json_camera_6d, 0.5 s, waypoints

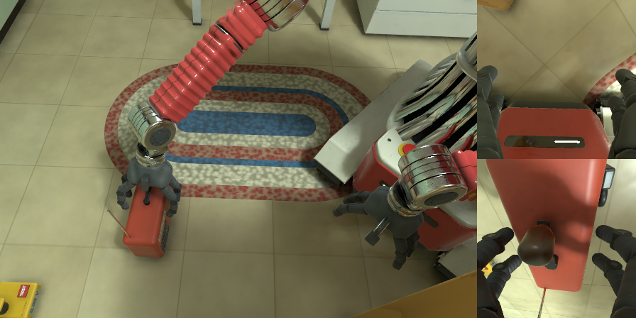R -212 105 807, -19 72 67, 98 18 9, 91, tips 18 -55 146, 18 52 146, -18 52 146, -18 -52 146. L 273 148 689, -2 52 85, -69 -63 36, 126, tips 18 74 147, 18 -74 147, -18 -74 147, -18 74 147. Camera 865, 2 -52 -85
{"right": {"position": [-0.212, 0.105, 0.807], "rotation": [0.060, -0.672, 0.738, 0.979, 0.183, 0.087], "gripper": 0.091, "thumb": [0.018, -0.055, 0.146], "index": [0.018, 0.052, 0.146], "middle": [-0.018, 0.052, 0.146], "ring": [-0.018, -0.052, 0.146]}, "left": {"position": [0.273, 0.148, 0.689], "rotation": [-0.727, 0.577, -0.371, -0.686, -0.630, 0.364], "gripper": 0.126, "thumb": [0.018, 0.074, 0.147], "index": [0.018, -0.074, 0.147], "middle": [-0.018, -0.074, 0.147], "ring": [-0.018, 0.074, 0.147]}}

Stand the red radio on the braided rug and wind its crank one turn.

{"right": {"position": [-0.212, 0.113, 0.822], "rotation": [0.060, -0.674, 0.736, 0.978, 0.186, 0.091], "gripper": 0.076, "thumb": [0.018, -0.053, 0.146], "index": [0.018, 0.041, 0.146], "middle": [-0.018, 0.041, 0.146], "ring": [-0.018, -0.050, 0.146]}, "left": {"position": [0.273, 0.148, 0.689], "rotation": [-0.727, 0.578, -0.371, -0.686, -0.630, 0.364], "gripper": 0.126, "thumb": [0.018, 0.074, 0.147], "index": [0.018, -0.074, 0.147], "middle": [-0.018, -0.074, 0.147], "ring": [-0.018, 0.074, 0.147]}}
